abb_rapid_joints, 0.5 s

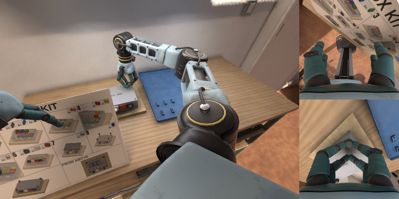R joints 72 72 -68 75 -92 94 -9, 482 -490 96, -2 8 -100, -98 -19 0, 11, tips 18 -14 130, 19 13 130, -19 5 128, -19 -5 128. L joints 115 7 -89 84 -66 96 -11, 409 -52 265, 0 0 -100, 0 -100 0, 112, tips 19 66 131, 19 -66 131, -19 -66 131, -19 66 131. Torso joints 690. Base. Head -59 45. Camera 96 -72 543, 36 -60 -71, -86 -51 0
T_ROB_R: MoveAbsJ [71.9,71.9,-67.9,75.1,-92.1,93.9,-8.8], vmax, fine, tool0;
T_ROB_R: g_MoveTo 10.9;
T_ROB_R: Set_thumb [18.4,-13.7,129.9];
T_ROB_R: Set_index [18.6,13.4,130.3];
T_ROB_R: Set_middle [-18.6,4.7,127.5];
T_ROB_R: Set_ring [-18.6,-5.1,127.5];
T_ROB_L: MoveAbsJ [114.6,6.5,-89.2,83.5,-66.1,96.1,-11.5], vmax, fine, tool0;
T_ROB_L: g_MoveTo 111.7;
T_ROB_L: Set_thumb [18.6,66.1,131.0];
T_ROB_L: Set_index [18.6,-66.1,131.1];
T_ROB_L: Set_middle [-18.6,-66.1,131.0];
T_ROB_L: Set_ring [-18.6,66.1,131.0];
Set_torso [690.4];
Set_base [0.0,0.0,0.0];
Set_head [-59.1,45.1];

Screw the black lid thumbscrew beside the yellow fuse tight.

T_ROB_R: MoveAbsJ [70.3,71.6,-65.6,74.9,-95.7,89.2,69.0], vmax, fine, tool0;
T_ROB_R: g_MoveTo 0.0;
T_ROB_R: Set_thumb [18.5,8.0,119.3];
T_ROB_R: Set_index [18.6,-19.1,110.8];
T_ROB_R: Set_middle [-18.6,-18.8,112.1];
T_ROB_R: Set_ring [-18.6,18.4,112.0];
T_ROB_L: MoveAbsJ [114.6,6.5,-89.2,83.7,-66.0,96.1,-11.4], vmax, fine, tool0;
Set_base [-0.1,0.0,0.0];
